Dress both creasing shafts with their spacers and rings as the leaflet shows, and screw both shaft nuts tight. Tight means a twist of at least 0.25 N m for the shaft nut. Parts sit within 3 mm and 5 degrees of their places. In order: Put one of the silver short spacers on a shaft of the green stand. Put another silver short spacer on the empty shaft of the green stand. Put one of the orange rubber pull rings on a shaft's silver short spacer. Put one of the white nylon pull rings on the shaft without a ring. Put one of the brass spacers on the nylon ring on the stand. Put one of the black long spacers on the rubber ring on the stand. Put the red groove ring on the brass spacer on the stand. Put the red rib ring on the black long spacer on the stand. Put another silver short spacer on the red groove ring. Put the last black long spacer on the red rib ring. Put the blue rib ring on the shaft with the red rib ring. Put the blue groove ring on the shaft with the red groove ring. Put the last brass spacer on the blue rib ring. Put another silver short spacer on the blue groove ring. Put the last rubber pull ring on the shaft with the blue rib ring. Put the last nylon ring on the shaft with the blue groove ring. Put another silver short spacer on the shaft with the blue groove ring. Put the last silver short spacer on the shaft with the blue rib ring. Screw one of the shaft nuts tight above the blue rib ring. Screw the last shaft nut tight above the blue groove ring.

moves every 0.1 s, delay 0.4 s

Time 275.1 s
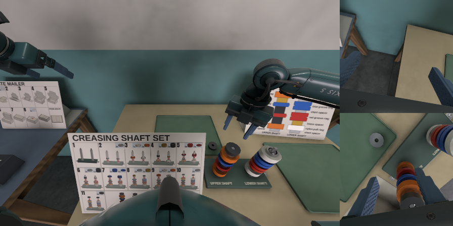C541 R558587321500600499581500442058e620534278 L395543348499579562600500501110e367528250 E500541

R494537527501488500500e484510518
R495532519501493500500
R497527510500497500500
R498516504
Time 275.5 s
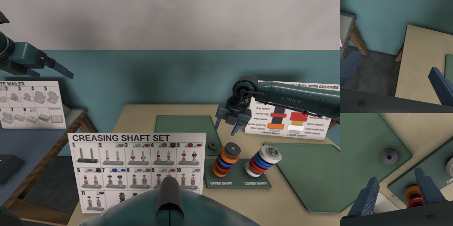C541 R557604335500600499592500460058e614540287 L395543348499579562600500501110e367528250 E500541

R499506501501499500500
hold
hold
R499505497500496500500
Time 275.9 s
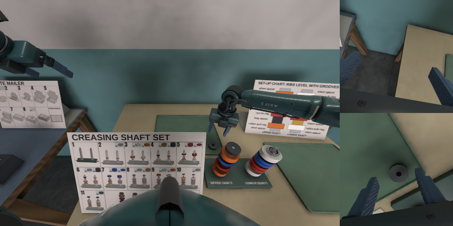C541 R555614340500600499594499466058e609543291 L395542348499579562600500501110e367527251 E500541

R497511493500492500500
R496518489500489501500
R497523488500489501500
R497526490500492500500
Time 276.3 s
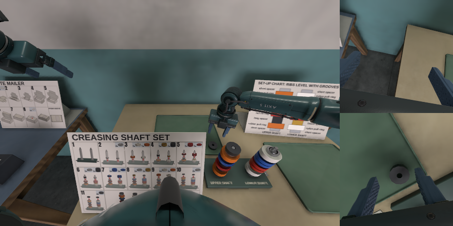C541 R555615340500600500595500469058e610544291 L396542348499579562600500501110e367527251 E500541

R498525493
R499521495500499500500
R500516497
R500509499
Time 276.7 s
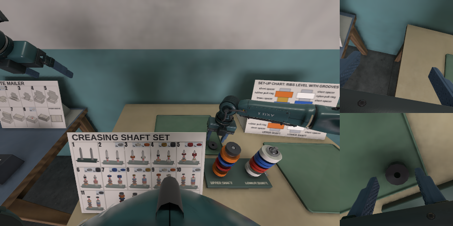C541 R554624335500600500599500483058e610548290 L395542348499579562600500501110e367527251 E500541

R500504501
hold
R500501500
R500500500500500500476
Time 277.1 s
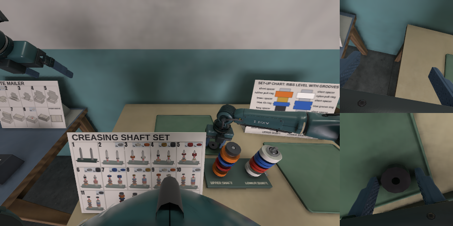C541 R553631334500600500599500484058e609551290 L395542348499579562600500501110e367527251 E500541

hold
hold
hold
R500498500
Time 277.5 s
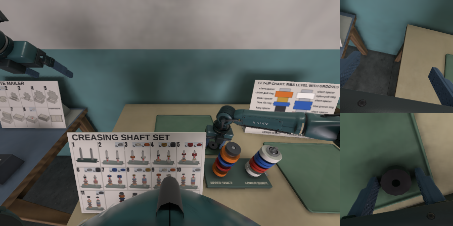C541 R553632334500600500599500484054e609551290 L395542348499579562600500501110e367527251 E500541

R500490501
R500480503
R501472506
R502468509
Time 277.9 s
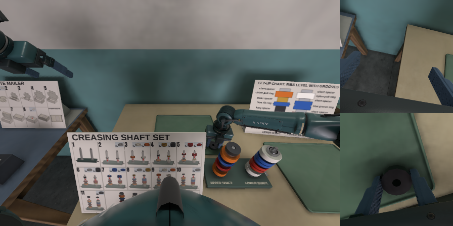C541 R553632334500600500599500484044e609551290 L395542348499579562600500501110e367527251 E500541

R502469513
R502476513
R501486508
R500495503
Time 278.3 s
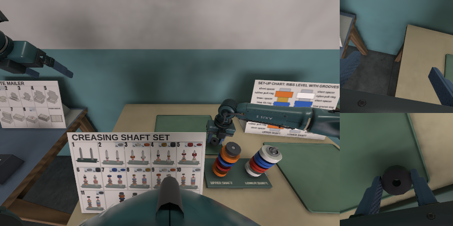C541 R554621337500600500599500484044e610547290 L395542348499579562600500501110e367527251 E500541

hold
hold
R503490499500494500500e502493498
R506481497500488500500e507487494
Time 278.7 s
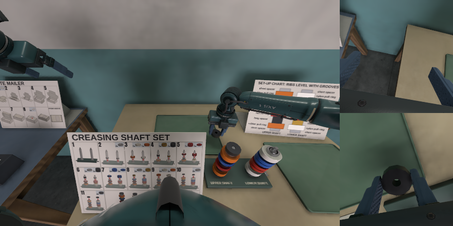C541 R554614340500600500599500484044e609544291 L395542348499579562600500501110e367527251 E500541

R510477494501485500500
R513478492501483500500
R514477492501481500500
R514481490500481500500
R513482490500482500500
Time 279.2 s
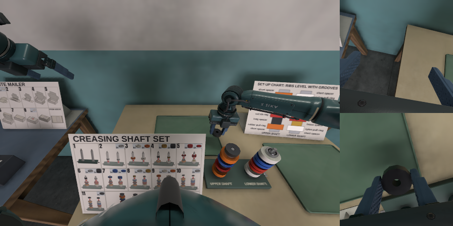C541 R556610339500600500600500496044e612541289 L395543348499579561600500501110e367528250 E500541

R513482490501482500500
R513483490501481501500
R513484489500481501500
R513484489500481500500
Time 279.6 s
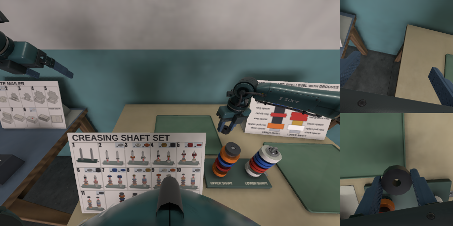C541 R562601336500600502597500524044e617538282 L395542348500579562600500501110e367528251 E500541

R512483488500481500500
R512484488500482500500
R512484487500482500500
R513484486500481500500
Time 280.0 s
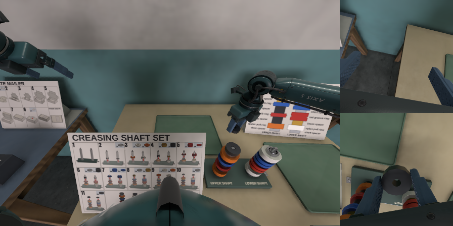C541 R568593331498600502587500550044e622536275 L395543348500579562600500501110e367528250 E500541

R513485485500481500500
R514484484500481500500
R514484483499481499500
R515486481499482499500
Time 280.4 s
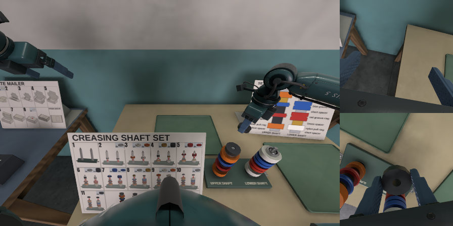C541 R573586326498600502569500572044e626535268 L395543348500579562600500501110e367528250 E500541

R515487479499482499500
R517487477500481499500
R517489476500481499500
R517494475499482499500
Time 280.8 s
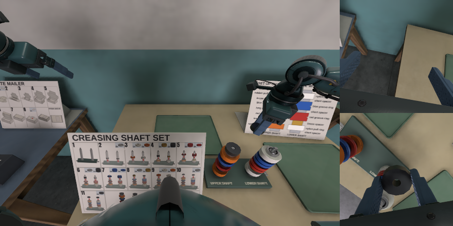C541 R580580319498600501546500589044e630535260 L395543348500579562600500501110e367528250 E500541

R516500476499483499500
R512507482500486500500
R507512489500489500500
R503509496
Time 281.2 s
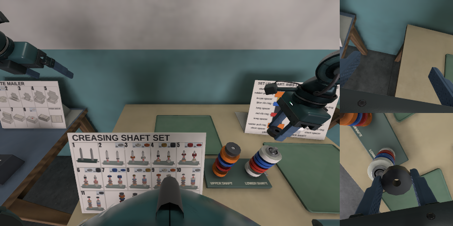C541 R587575309499600501519499598044e633537248 L395543348500579562600500501110e367528251 E500541

hold
R500500500
hold
R499500500
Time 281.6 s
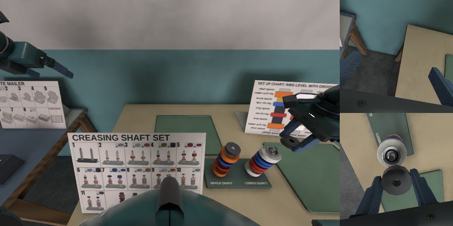C541 R592579302499600500500500600044e634539241 L395542348500579562600500501110e367528251 E500541

R492501500
R485502500500499499500
R484502500
R487503500500500500500
R492504500
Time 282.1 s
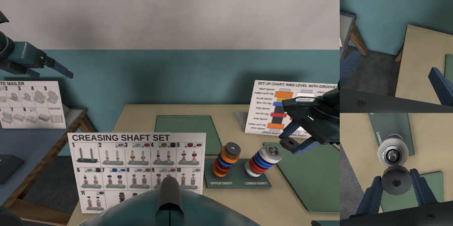C541 R590579302499600500500500600044e634539242 L395542348499579562600500501110e367528251 E500541

R497504500
R499504500
R500504500
R500504500
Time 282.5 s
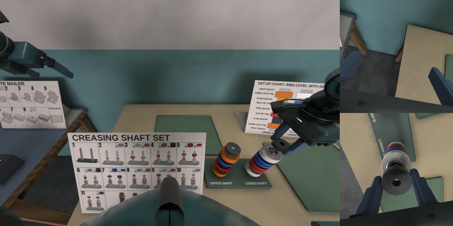C541 R585581302500600500499500600044e633538245 L395543348499579562600500501110e367528250 E500541

R500505500
R500506500
R500506500
hold
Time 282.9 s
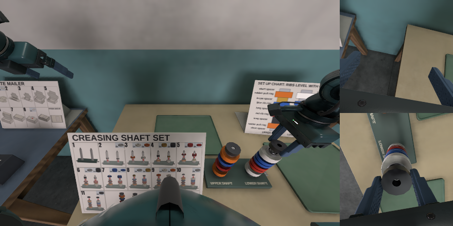C541 R585583302500600500499500600044e633538245 L395543348499579562600500501110e367528250 E500541

hold
hold
R500502500500523500500
R500502500500546500500
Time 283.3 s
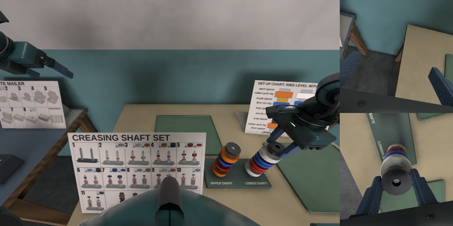C541 R585585302500600500499500600044e633539245 L396543348500579562600500501110e367528251 E500541

R500502500500554500500
R500502499500554500500
R500502499499555500500
R500502499499556500500
R500502499499555500500
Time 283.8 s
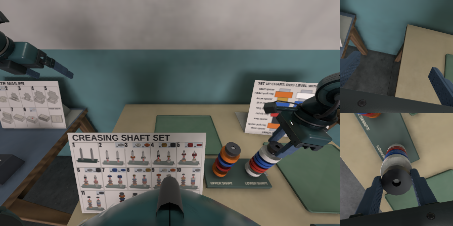C541 R585585302500600500541500591044e633539245 L395543348499579562600500501110e367528250 E500541

R500502498499555500500e500498499
R499502498499555500500
R499502498499555500500
R499502498499555500500
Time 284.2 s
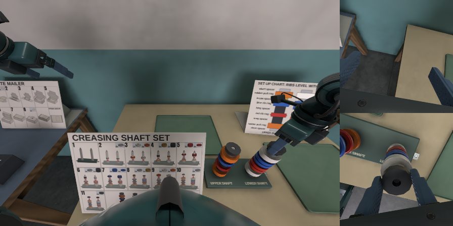C541 R585585302500600500595500532044e633539245 L395543348499579562600500501110e367528250 E500541

R498502498499555500500
R498502498500555501500
R498502499500555501500
R498502499500555501500
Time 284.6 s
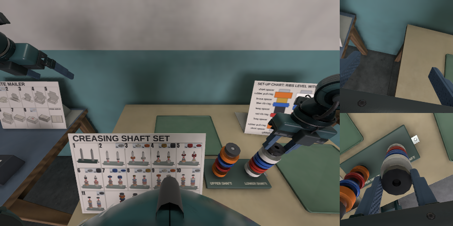C541 R585585302501600501588500453044e633539245 L395543348499579561600500501110e367528250 E500541

R498502499500555501500
R498502499500555501500
R498502500500552501500
R498502500500532501500
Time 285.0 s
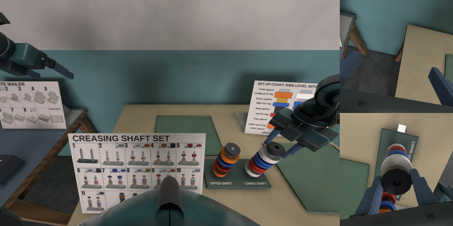C541 R585585302501600500526500403044e633539245 L395543348499579562600500501110e367528250 E500541

R498502500500512501500
hold
hold
R498503500500500501515
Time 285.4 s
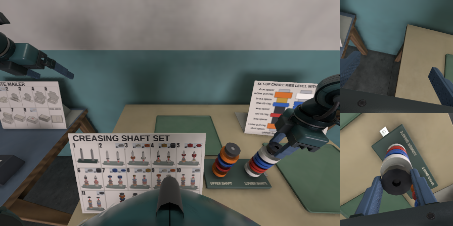C541 R585586302501600500453500412044e633539245 L395543348499579562600500501110e367528250 E500541

R498503500500500501510
hold
hold
R500499500500496500500
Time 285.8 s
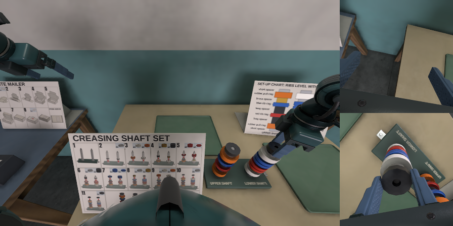C541 R585586302501600500449500414044e633539245 L395543348499579562600500501110e367528250 E500541

R500499500500477500500
R500500501500457500500
R500500500500448500500
R500500500500445500500
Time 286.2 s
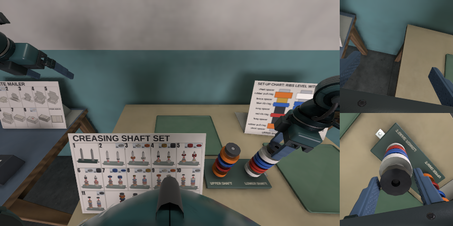C541 R585586302500600500449500414054e633540245 L395543348499579562600500501110e367528250 E500541

R500500500500445500500
R500500500500445500500
R500500500501445500500
R500500500501445500500
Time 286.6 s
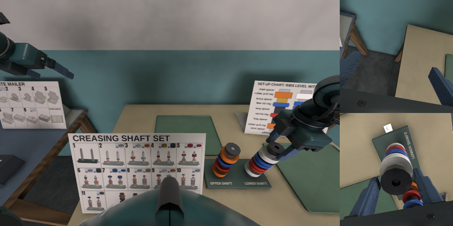C541 R585586302500600500510500401054e633540245 L395543348499579562600500501110e367528250 E500541

R500500500500446500500
R500500500500445500500
R500500500500445500500
R500500500500445500500
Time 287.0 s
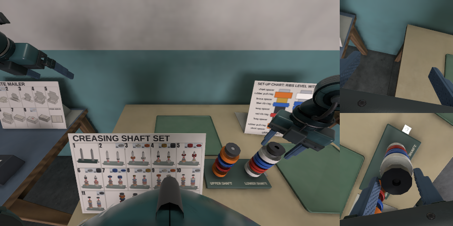C541 R585586302500600500580500440054e633540245 L395543348499579562600500501110e367528250 E500541

R500500500500444500500
R500500500500445500500
R500500500500446500500
R500500500500446500500
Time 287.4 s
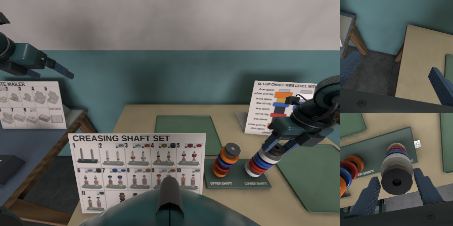C541 R585586302500600500598500518054e633540245 L395543348499579562600500501110e367528250 E500541

R500500500500445500500
R500500500500445500500
R500500500500445500500
R500500500500445500500
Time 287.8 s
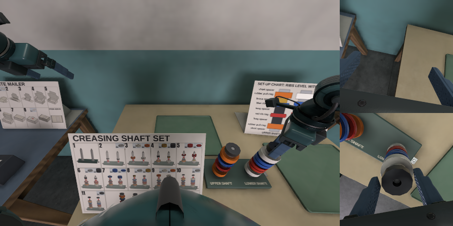C541 R585586302500600500554500584054e633540245 L395543348499579562600500501110e367528250 E500541

R500500500500445500500
R500500500500445500500
R500499500500445500500
R500499500500445500500e500496500 Le501500500
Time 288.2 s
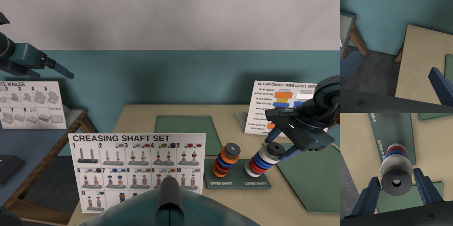C541 R585586302500600500475500597054e633540245 L395543348499579562600500501110e367528250 E500541

R500500500500445500500
R500500500500445500500
R500501500500446500500
R500500500500450500500
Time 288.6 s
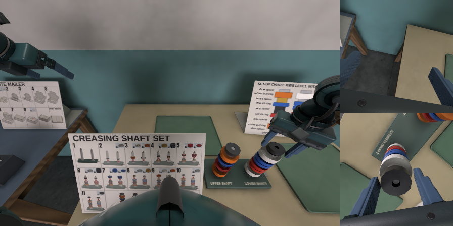C541 R585586302500600500412500547054e633540245 L395543348499579562600500501110e367528250 E500541

R500500500500468500500
R500500500500488500500
hold
R500500500500500500480
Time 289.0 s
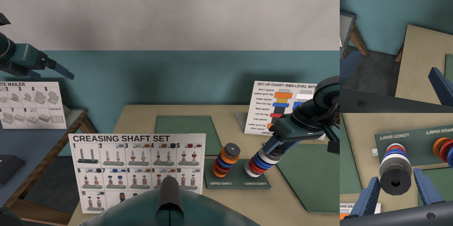C541 R585586302500600500405500468054e633540245 L395544348499579562600500501110e367528250 E500541

hold
hold
hold
R499500500500504500500
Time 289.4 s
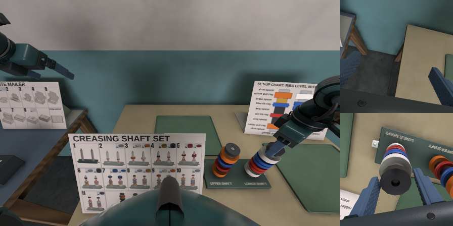C541 R585586302500600500413500450054e633540245 L395544348499579562600500501110e367528250 E500541

R499500500500523500500
R499500500500543500500
R499500500500553500500
R499500500500556500500
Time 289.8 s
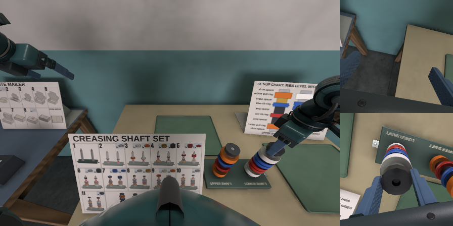C541 R585586302500600500413500451044e633540245 L395544348499579562600500501110e367528250 E500541

R499500500499556500500
R499500500499555500500
R499500500500555500500
R499500500500555500500
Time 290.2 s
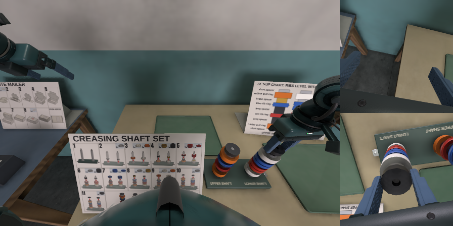C541 R585586302500600500401500512044e633540245 L395544348499579562600500501110e367528250 E500541

R499500500500556500500
R499500500500555500500
R499500500500555500500
R499500500500555500500
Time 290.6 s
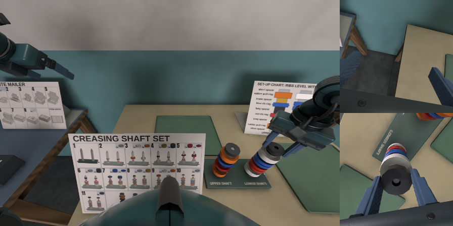C541 R585586302500600500441500581044e633540245 L395544348499579562600500501110e367528250 E500541

R499500500500555500500
R499500500500555500500
R499500500500555500500
R499500500500555500500
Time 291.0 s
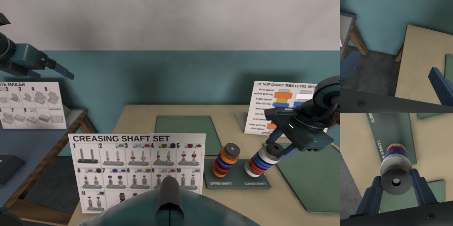C541 R585586302500600500519500598044e633541245 L395544348499579562600500501110e367528250 E500541

R499500500500555500500
R499500500500555500500
R499500500500555500500
R499500500500555500500
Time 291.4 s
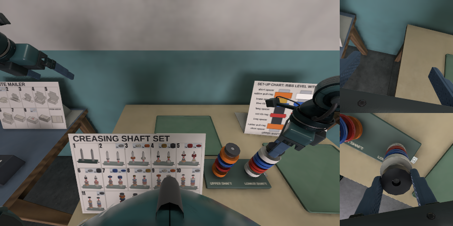C541 R585587302500600500585500552044e633541245 L395544348499579562600500501110e367528250 E500541

R499500500500555500500e500496500 Le501500500
R499500500500555500500
R499500500500556500500
R499500500500555500500
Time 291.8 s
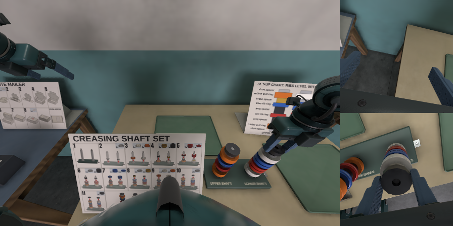C541 R585587302500600500596500474044e633541245 L395544348499579562600500501110e367528250 E500541

R499500500500554500500
R499500500500554500500
R499500500500555500500
R499500500500552500500
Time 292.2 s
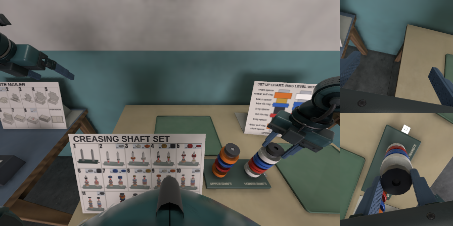C541 R585587302500600500545500411044e633540245 L395544348499579561600500501110e367529250 E500541

R499500500500532500500
R499500500500511500500
hold
hold
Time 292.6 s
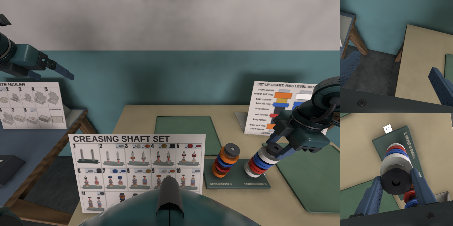C541 R585587302500600500466500406044e633540245 L395544348499579561600500501110e367529250 E500541

R499500500500500500514
R499500500500500500510
hold
hold
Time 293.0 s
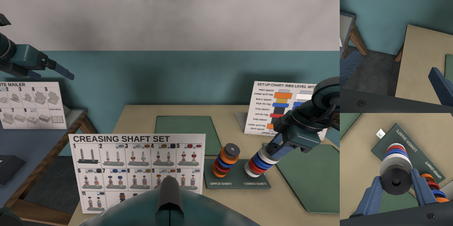C541 R585587302500600500449500414044e633540245 L395544348499579562600500501110e367529250 E500541

R500500500500496500500
R500500500500477500500
R500500500500456500500
R500500500500447500500
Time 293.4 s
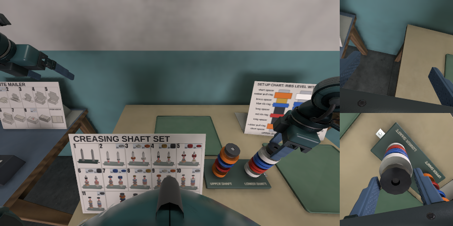C541 R585587302500600500449500414054e633541245 L395544348499579562600500501110e367529250 E500541

R500500500500446500500
R500500500500445500500
R500500500500445500500
R500500500500446500500
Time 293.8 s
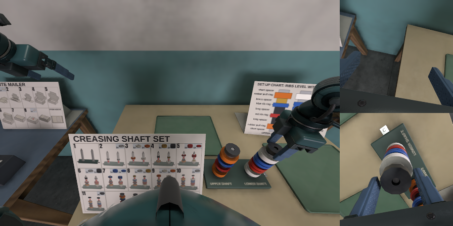C541 R585587302500600500490500400054e633541245 L395544348499579562600500501110e367529250 E500541

R501500500500445500500
R501500500500445500500
R500500500500445500500
R500500500500446500500
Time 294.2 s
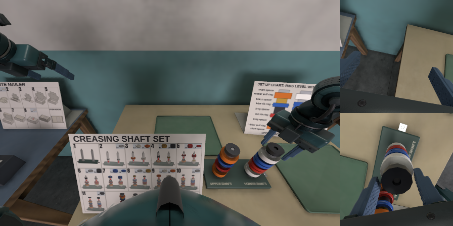C541 R585587302500600500566500425054e633541245 L395544348499579562600500501110e367529250 E500541

R500500500500446500500
R500500500500445501500
R500500499500445501500
R500500499500446500500
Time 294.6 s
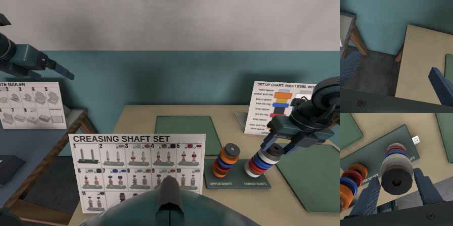C541 R585587302500600500600500498054e633541245 L395544348499579562600500501110e367529250 E500541

R500500500500446500500
R500500501500445500500
R500500500500446500500
R500500500500446500500
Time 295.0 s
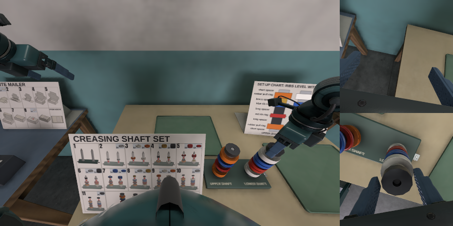C541 R585587302500600500570500571054e633541245 L395544348499579562600500501110e367529250 E500541

R500500500500445500500
R500500500500445500500
R500500500500446500500
R500500500500445501500
